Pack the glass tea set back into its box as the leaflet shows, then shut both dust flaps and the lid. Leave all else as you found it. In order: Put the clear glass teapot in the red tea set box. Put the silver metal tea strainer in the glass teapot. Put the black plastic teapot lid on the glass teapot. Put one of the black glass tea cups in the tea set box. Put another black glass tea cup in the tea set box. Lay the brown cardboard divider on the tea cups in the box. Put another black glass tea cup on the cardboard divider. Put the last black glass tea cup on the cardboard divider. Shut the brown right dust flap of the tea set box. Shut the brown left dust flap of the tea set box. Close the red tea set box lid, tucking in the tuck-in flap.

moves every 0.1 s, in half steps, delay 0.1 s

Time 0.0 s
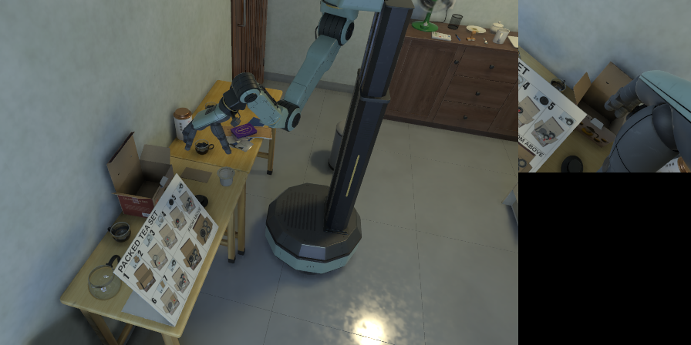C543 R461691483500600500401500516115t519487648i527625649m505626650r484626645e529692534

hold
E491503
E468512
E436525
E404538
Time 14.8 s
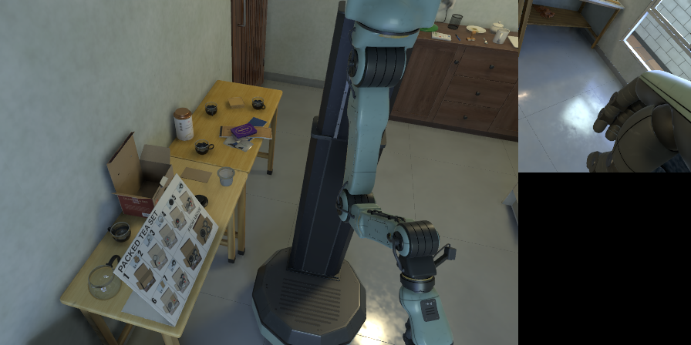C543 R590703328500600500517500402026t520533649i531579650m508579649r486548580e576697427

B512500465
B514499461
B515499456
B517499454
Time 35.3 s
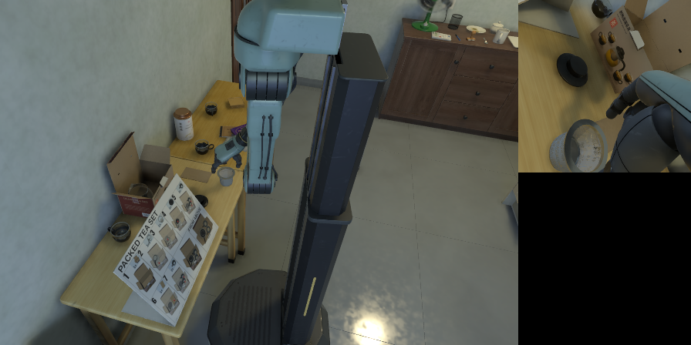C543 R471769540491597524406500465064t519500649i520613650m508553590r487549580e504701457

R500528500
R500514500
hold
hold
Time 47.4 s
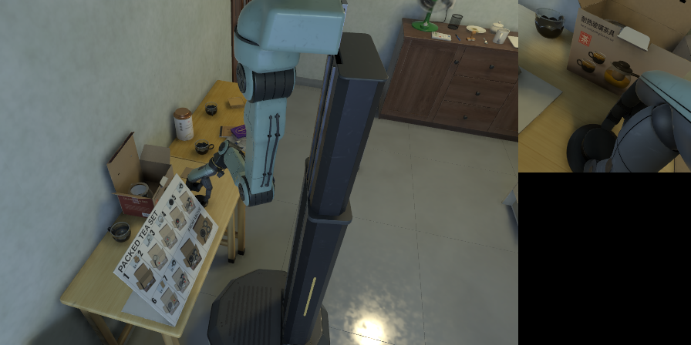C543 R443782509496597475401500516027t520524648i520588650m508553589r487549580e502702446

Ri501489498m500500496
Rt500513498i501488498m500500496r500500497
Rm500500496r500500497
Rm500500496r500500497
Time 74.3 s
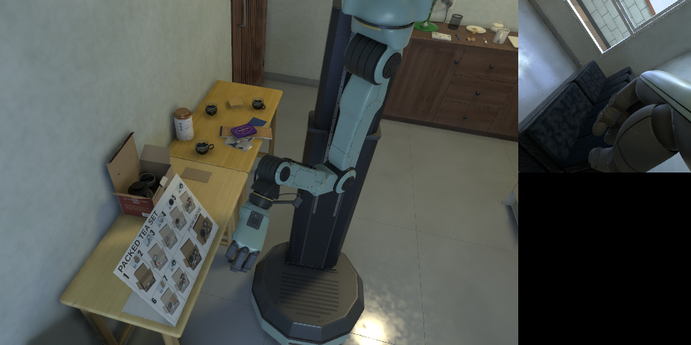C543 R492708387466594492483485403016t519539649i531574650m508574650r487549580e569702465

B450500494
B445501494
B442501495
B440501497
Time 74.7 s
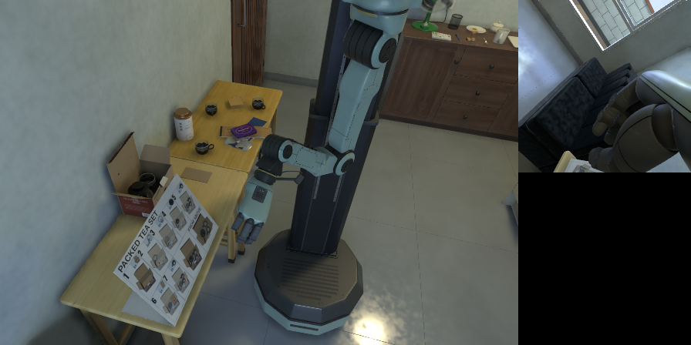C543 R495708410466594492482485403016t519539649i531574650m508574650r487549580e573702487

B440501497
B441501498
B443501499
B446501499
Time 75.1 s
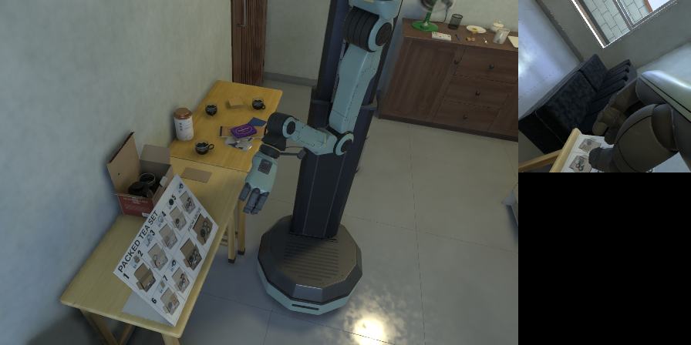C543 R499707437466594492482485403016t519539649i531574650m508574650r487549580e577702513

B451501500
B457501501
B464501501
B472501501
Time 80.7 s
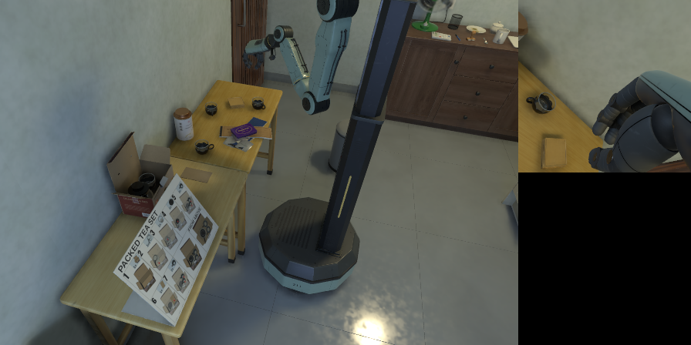C543 R499707667497594535407485532016t519539649i531574650m508574650r487549580e565702578

hold
hold
Rt500499500i500501501 B500500500
Rt500492502i500510503m500495496
Rt500475503i498527504m499481478
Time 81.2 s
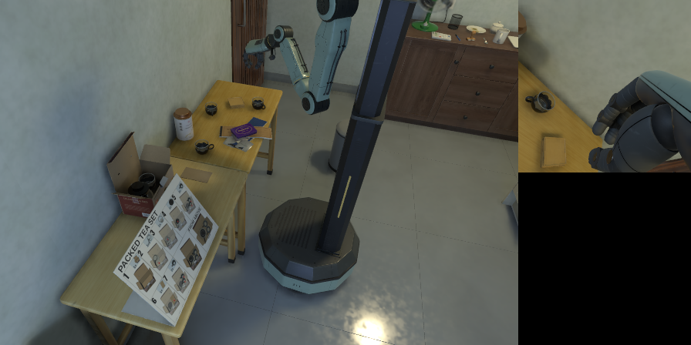C543 R499707668497594535407485533017t519538649i531575650m508573650r487549580e565702578

Rt500462501i493540500m499477457
Rt500460497i493537496m499488454
Rt500472496i495524495m501498469
Rt500485497i495510497m502500486
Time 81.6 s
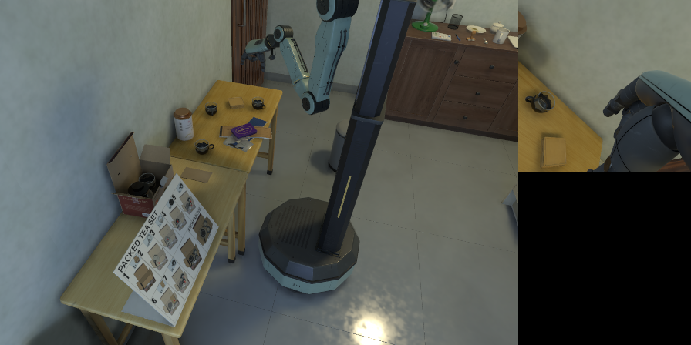C543 R499707668497594535407485533070t519496650i524619651m507551601r487549580e565702578

Rm501500494
Rm500501495
R496502495500496500500t500503501i499498501m500501497
R487508482497486500500t500506501i499495501
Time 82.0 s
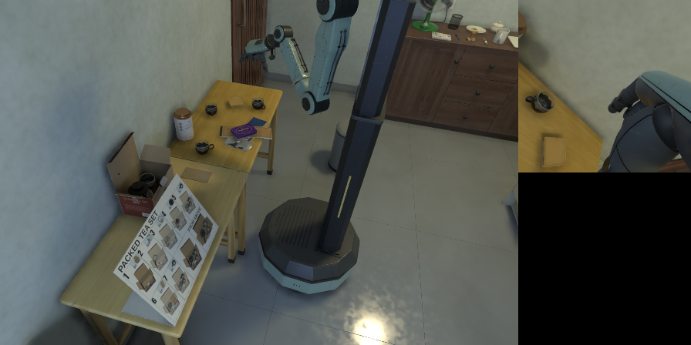C543 R499707668497594535407485532082t519487647i520625649m508552590r487549580e565702578

R476516468494474499500t500509501i499492501
R467520455493464500500t500510500i500491500
R461524447492458499500t500510500i500490500
R458528444490454497500t500510500i500490500
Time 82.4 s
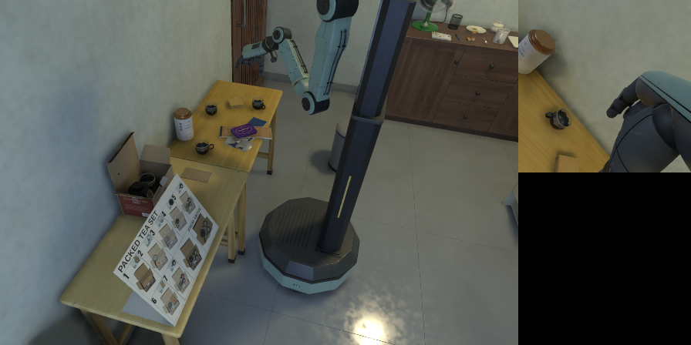C543 R492711659491595530402487512065t519498649i519614650m508552590r487549580e565702578

R457528442489452496500t500510500i500490500
R455526442489452496500t500511500i500490500
R455526442489452496500t500511500i500490500
R455528442489452496500t500510500i500490500
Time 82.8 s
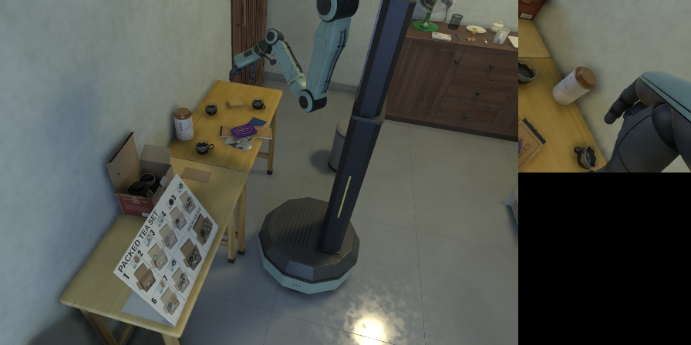C543 R483718645485597519403490476046t519511649i519600650m508552590r487549580e562702582

R453528443491452494500t500510500i500489500
R452528441491452494500t500509500i500489500
R453528440492452493500t500509500i501489500
R453528440494452492500t500509500i501490500
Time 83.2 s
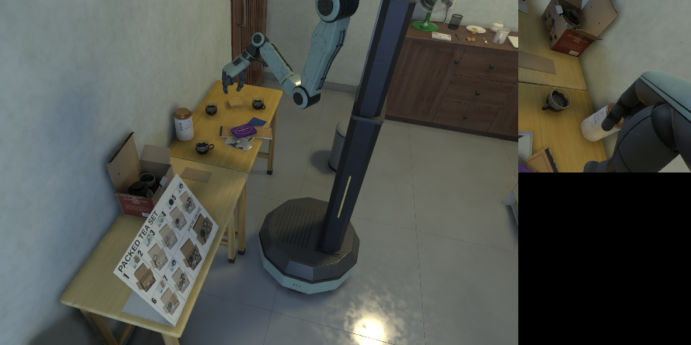C543 R472724632486599507418492443027t519524649i520587650m508552590r487549580e556701587

R452526441494452492500t500509500i500496500
R452526441494454492500t500503500i500497500
R452528441496454491500i499500500
R451528440497452492500t501504499i501494499m500500499r500500499
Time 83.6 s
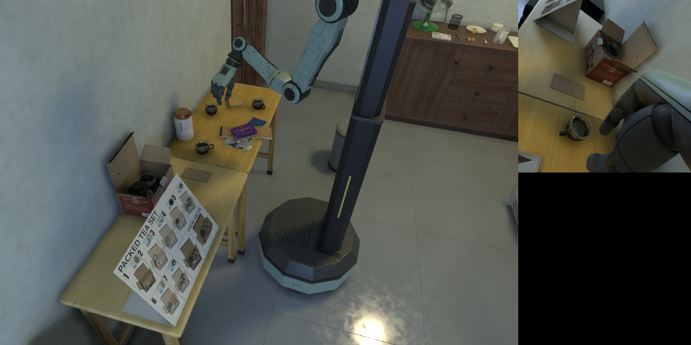C543 R462731618492600500443495418015t519532649i520580650m508552590r487549580e546698593

R452526438498452491500t500502500i500498500m500501500r500500501
R452526438498454491500t500504499i500497499r500500499
R452528438498454491500t500499500i500502500m500500501r500500501
R452528441501454492500t500499500
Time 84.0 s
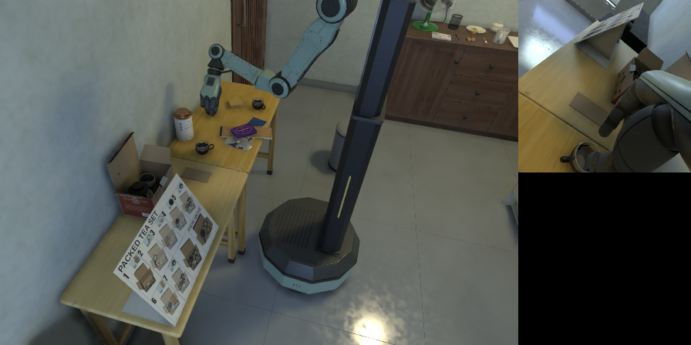C543 R452737604500600497477497403011t520535648i521577649m508553589r487549579e531693595

R453526440501454492500
R458522444502458493500
R466518453504466495500
R475514466502476496500
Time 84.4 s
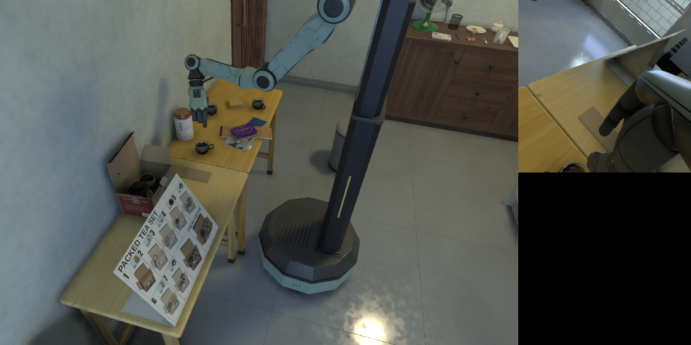C543 R443743591507600500511499401013t519533648i521579649m508552590r487549580e513684593

R483508477502484499500
R493504490500492500500
R499500498
hold
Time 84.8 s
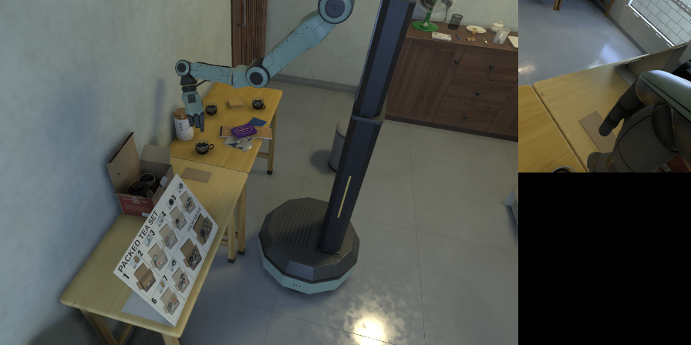C543 R440745587509600502521500402013t519533648i521579649m508552590r487549580e505678591

hold
R500502500
R500512500e502512499
R500528500e502530499
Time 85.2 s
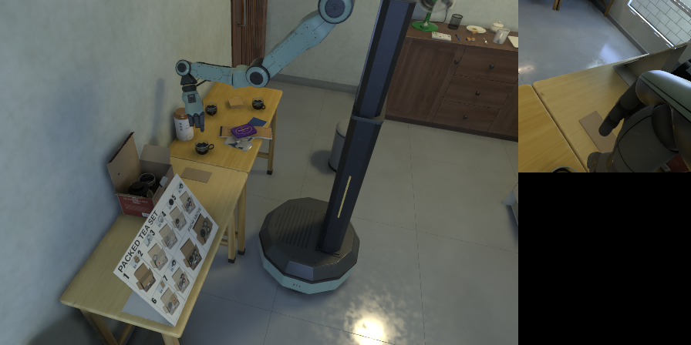C543 R440745587509600501521500402013t519533648i521579649m508552590r487549580e505678591

R500542500e500542500
R500550500e500542500
R498548501e500540500
R500544500e500540500
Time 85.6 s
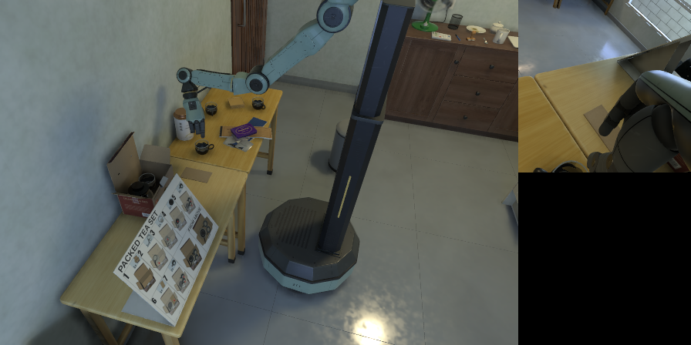C543 R440755587509600501521500402013t519533648i521579649m508552590r487549580e505686591

R500540500e502540499
R500536500e502542499
R500526500e503544498
R500512500
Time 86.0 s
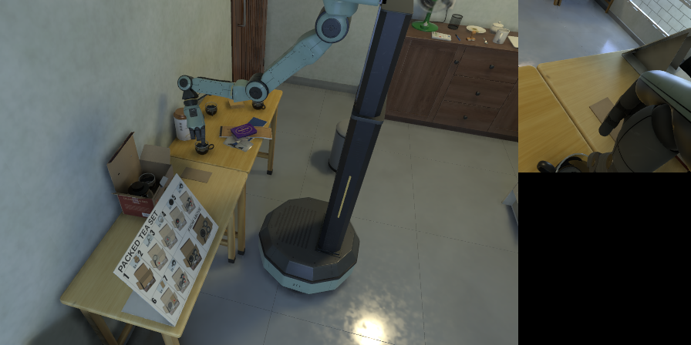C543 R440764587509600501521500402013t519533648i521579649m508552590r487549580e505695591

hold
hold
hold
R500502500
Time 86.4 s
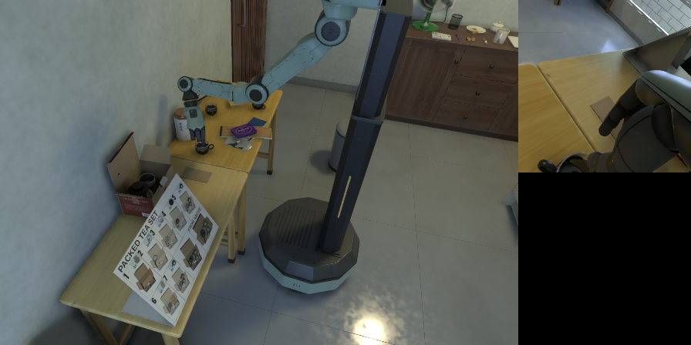C543 R440765587509600501521500402013t519533648i521579649m508552590r487549580e505698591

R500504500
R500520500
R500538500
R502546499
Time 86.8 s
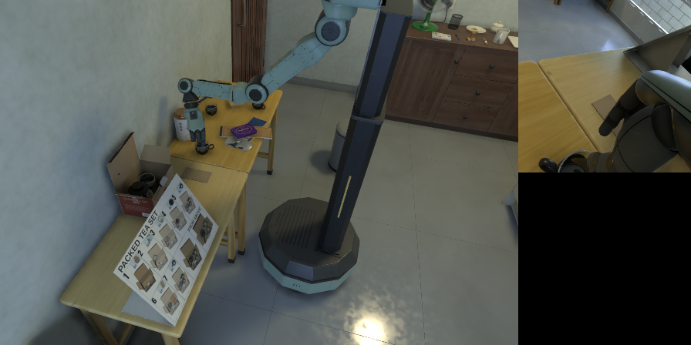C543 R440768587509600501521499402013t519533648i521579649m508552590r487549580e505698591

R500546500501500502500
R500540500
R500530500
R500516500
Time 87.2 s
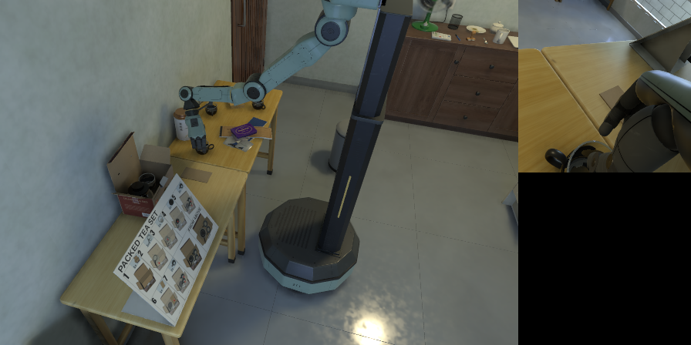C543 R440778587509600502521500402013t519533648i521579649m508552590r487549580e502696592

R500506500
hold
Rt500501500i499501500
Rt500504500i500498500
hold
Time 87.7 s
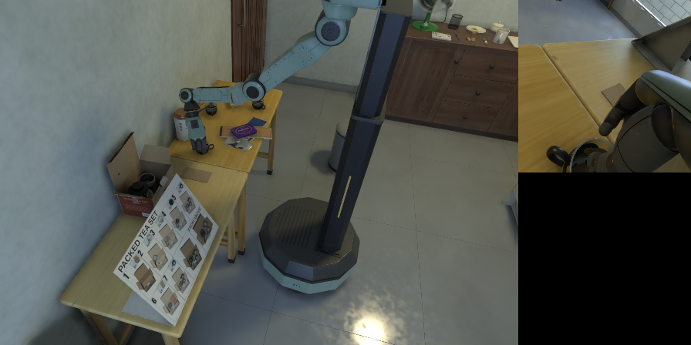C543 R440779587508600502521500402013t519533648i521579649m508552590r487549580e502695592

Rt500504500
Rt500503500i500497500
Rt500503500
Rt500503500
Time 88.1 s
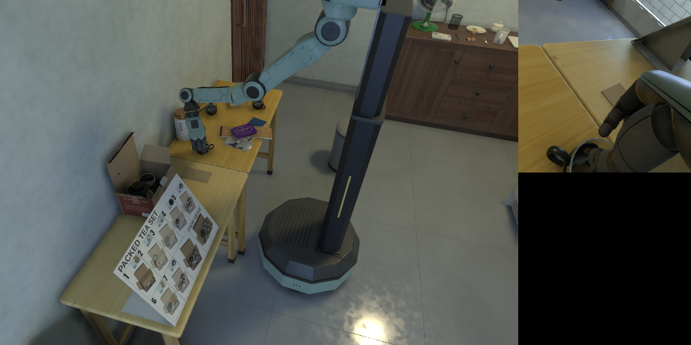C543 R440779587508600502521500402007t520538648i521577650m508552590r487549580e502695592

Rt500503500i500497500
Rt500503500
Rt499503500i500497500
Rt499503500i500497500
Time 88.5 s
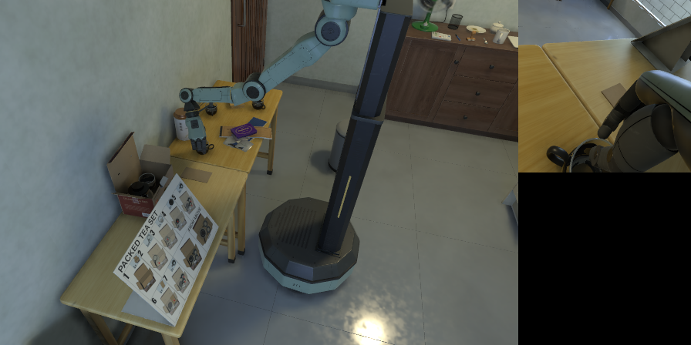C543 R440779587508600502521500402002t520542648i521573650m508552590r487549580e502695592

Rt500503500
Rt500504500i500497500
Rt500504500i500497500
Rt500504500i500497500
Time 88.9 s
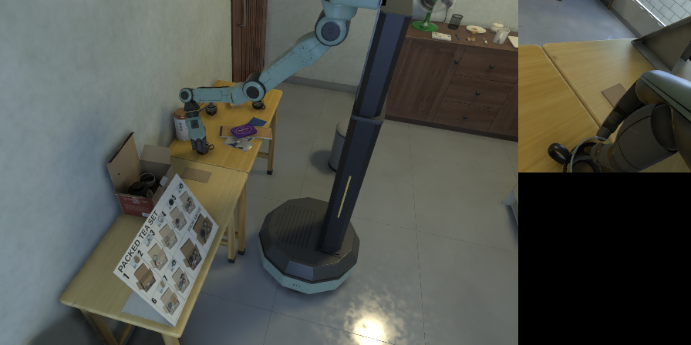C543 R440779587508600502521500402000t519545649i521570650m508552590r487549580e502695592

Rt500504500i500496500
Rt500499500
Rt500504499i500497499r500500499
Rt501515495i502487495m500500497r500500497
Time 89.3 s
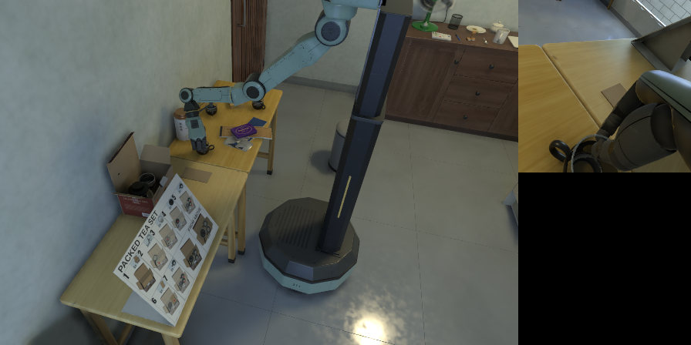C543 R440779587508600502521500402000t519548649i522567650m508552590r487549580e502695592

Rt503526489i504479490m500499496r500500496
Rt504528487i505475488r500500496
Ri505474488m500500496r500500496
Rt504526488m500500496r500500497
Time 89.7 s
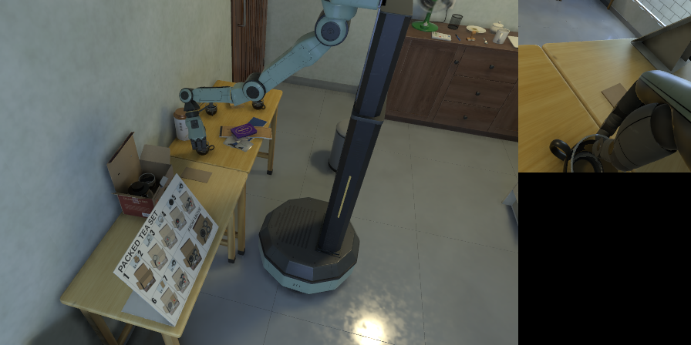C543 R440779587508600502521500402000t519551648i522566649m508552586r487549576e502695592

Rm500500496r500500497
Rm500500496r500501497
R500496500
R500472500m500500496r500501497
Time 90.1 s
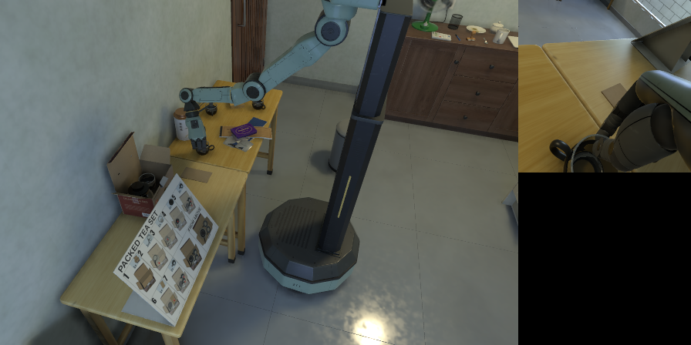C543 R440779587508600502521500402000t519550648i522566650m508552581r487549572e502695592

R498444497500502500500
R485424479500516500500m500501497r500501497
R472416459500530497500
R461414444499540498500
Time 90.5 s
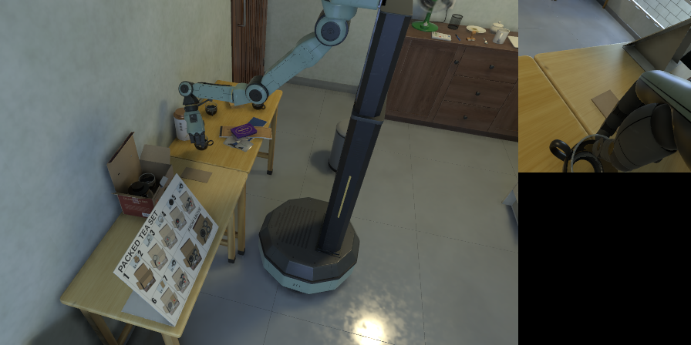C543 R438768585508600501516500401000t519550648i522566650m508552577r487550569e505699591

R457414435500548500500m500501499r500501499
R456414430500550500500
R455420429497550500500
R451426427497552500500
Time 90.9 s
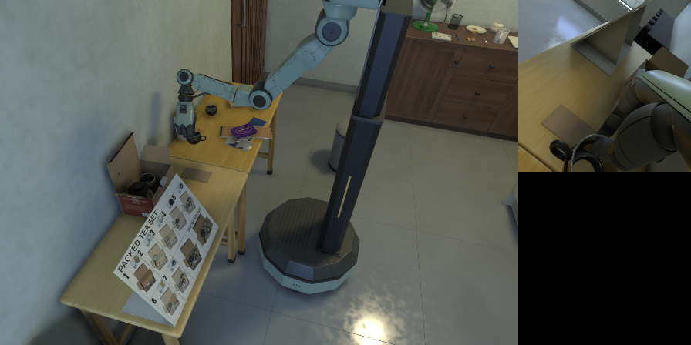C543 R429749571509600499481501402000t519550648i522566650m508554576r486551567e508702585

R447436425498550501500
R446446420498550501500
R444456417498550501500
R446472416498550501500
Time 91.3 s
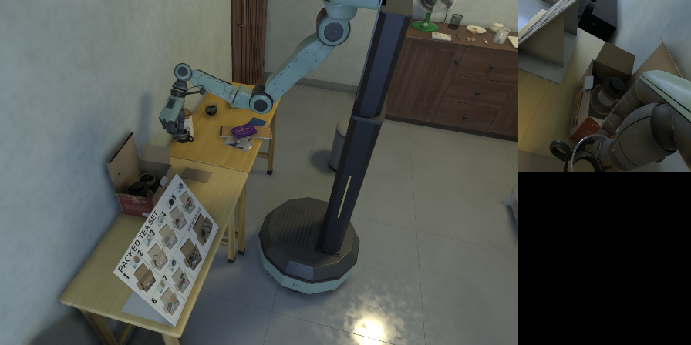C543 R418734554508600495445500416000t519550648i522566650m508554576r486552567e508702578

R447488418500550503500
R446510420500550503500
R446530423500550503500
R447546435500546503500
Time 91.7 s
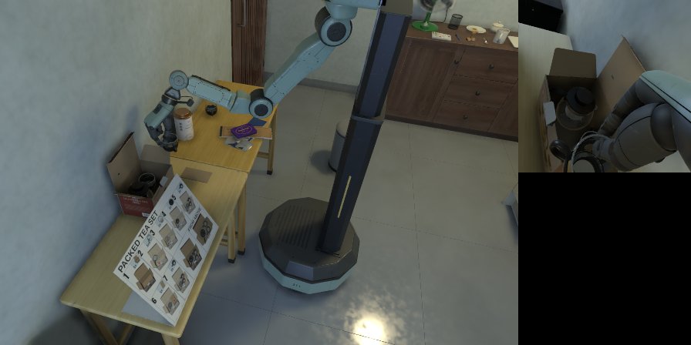C543 R406732536506599492418500443000t519550648i522566650m508554576r486552567e506701568

R451552447502542503500
R460546462502532503500
R471534474501522504500
R486520488t505526488
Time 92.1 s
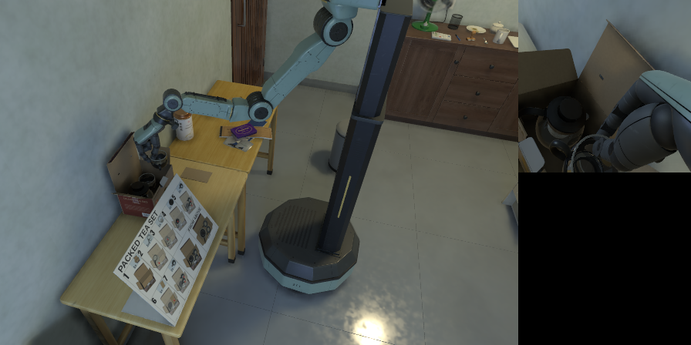C543 R395742523503600491404500471000t519550648i522566650m508554576r486552567e504699559

hold
R500502503501502502500
hold
R500500500
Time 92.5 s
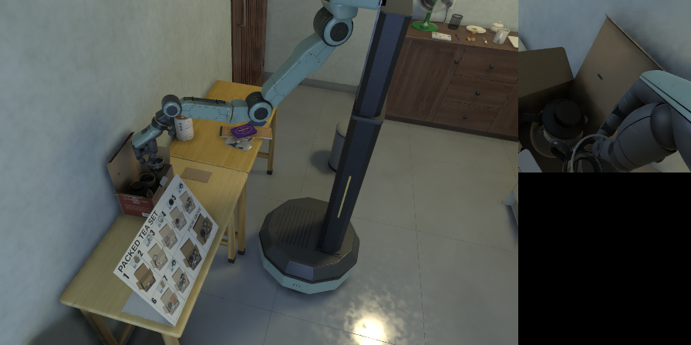C543 R393744522501600491403499476000t519550648i522565650m508554576r486552567e504698558

R500502500
R503520500500496500500
R506542501501492502500
R504552502
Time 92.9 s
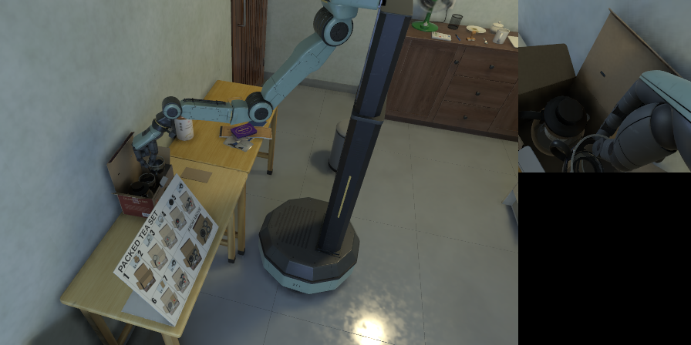C543 R394748522501600491403499474000t519550648i522565650m508554576r486552567e504699558

R501552502
R501550502
R501548502
R500548500
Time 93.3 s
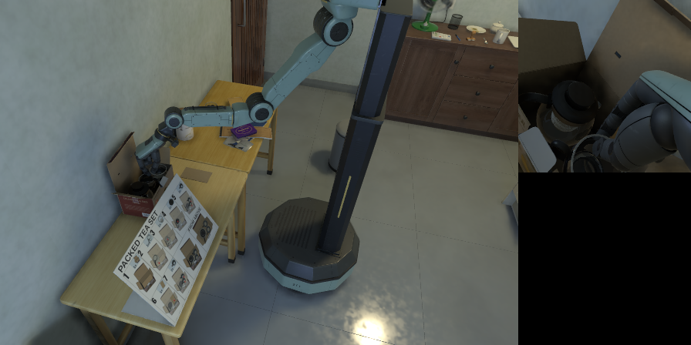C543 R394760522501600492404499473000t519550648i522565650m508554576r486552567e505699558

R500548500
R502548499
R502546499
R500536500
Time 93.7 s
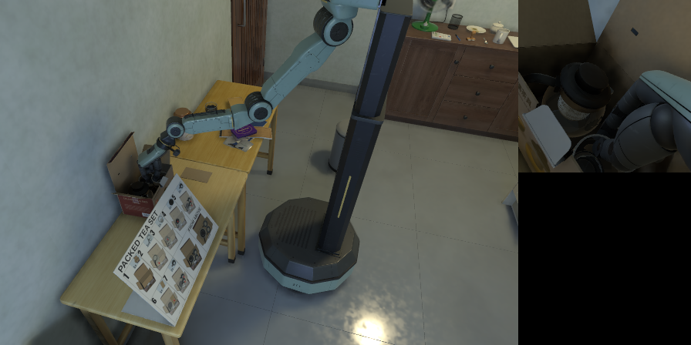C543 R394771522501600492404499473000t519550648i522565649m508554576r486552567e504698558

R500526500
R501522502
R501522502
R500514500
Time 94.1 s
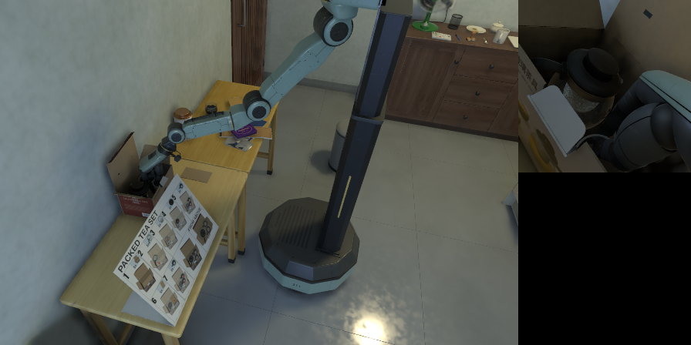C543 R394777522501600492404498473000t519550648i522565649m508554576r486552567e502697558

R500504500
Rt506526489
hold
Rt505521491i504479491
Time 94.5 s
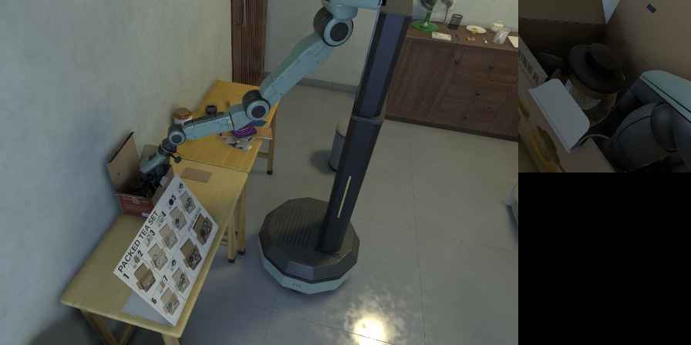C543 R394778522501600492404498473000t519550648i522565649m508554576r486552567e502696558

Rt501509497i501492497
Rt499500500i499500500
Rt498499500i497501500
Ri499501500
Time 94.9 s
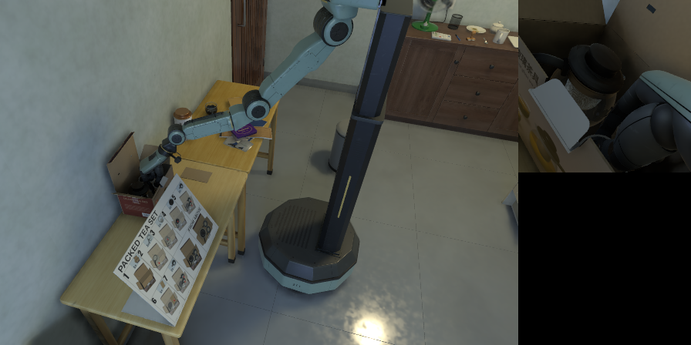C543 R394778522501600492404498473000t519549648i523567650m508554576r486552567e502696558

Rt500500499
Rt501498499i499502499
Rt501493499i499505499m500500502r500499503
Rt500492501i498506500m500497505r500497507
